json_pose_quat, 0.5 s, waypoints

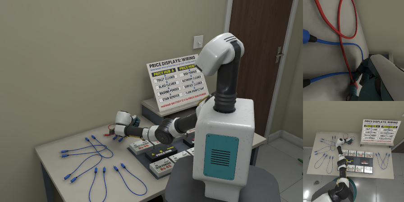R 485 -579 1, -53 -36 -76, 56 -83 0, 1, tips 18 35 106, 19 58 107, 6 43 72, -10 40 65, -21 39 58. Base. Camera -4 838 899, 25 -87 -42, -96 -29 2
{"arm": {"position": [0.485, -0.579, 0.001], "rotation": [0.100, 0.897, 0.278, -0.329], "gripper": 0.001, "thumb": [0.018, 0.035, 0.106], "index": [0.019, 0.058, 0.107], "middle": [0.006, 0.043, 0.072], "ring": [-0.010, 0.040, 0.065], "little": [-0.021, 0.039, 0.058]}, "base": [0.000, 0.000, 0.000]}

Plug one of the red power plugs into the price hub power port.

{"arm": {"position": [0.484, -0.578, 0.011], "rotation": [0.101, 0.897, 0.278, -0.329], "gripper": 0.000, "thumb": [0.019, 0.046, 0.101], "index": [0.020, 0.048, 0.102], "middle": [0.007, 0.043, 0.067], "ring": [-0.010, 0.040, 0.059], "little": [-0.020, 0.039, 0.054]}, "base": [-0.001, 0.000, -0.001]}
